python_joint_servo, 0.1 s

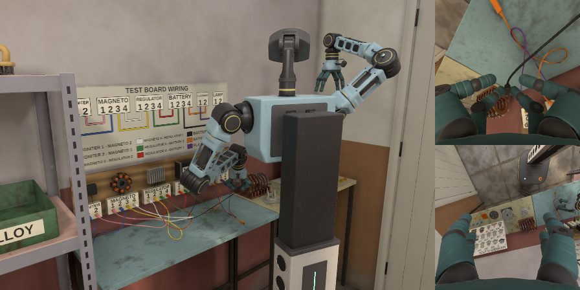R joints 32 140 -4 106 143 -108 -82, 265 -394 624, 0 0 -100, 0 100 0, 112, tips 19 -66 131, 19 66 131, -19 66 131, -19 -66 131. L joints 14 26 -54 120 -164 88 123, 371 42 142, 31 -16 -94, 46 89 0, 29, tips 19 23 109, 19 -23 109, -19 -11 133, -19 11 133. Torso joints 852. Base. Camera -946 686 692, 90 -37 -22, -38 -93 -1
right.servo_j([0.566, 2.443, -0.066, 1.849, 2.491, -1.878, -1.437])
right.gripper.move(0.112)
right.move_thumb(0.019, -0.066, 0.131)
right.move_index(0.019, 0.066, 0.131)
right.move_middle(-0.019, 0.066, 0.131)
right.move_ring(-0.019, -0.066, 0.131)
left.servo_j([0.248, 0.457, -0.946, 2.088, -2.854, 1.532, 2.148])
left.gripper.move(0.029)
left.move_thumb(0.019, 0.023, 0.109)
left.move_index(0.019, -0.023, 0.109)
left.move_middle(-0.019, -0.011, 0.133)
left.move_ring(-0.019, 0.011, 0.133)
torso.move(0.852)
base.move(0.000, 0.000, 0.000)

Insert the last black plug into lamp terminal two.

right.servo_j([0.567, 2.442, -0.068, 1.848, 2.491, -1.879, -1.437])
left.servo_j([0.450, 0.278, -1.084, 1.875, -2.900, 1.616, 2.529])
left.gripper.move(0.030)
left.move_index(0.019, -0.024, 0.109)
left.move_middle(-0.019, 0.007, 0.125)
left.move_ring(-0.019, -0.006, 0.125)
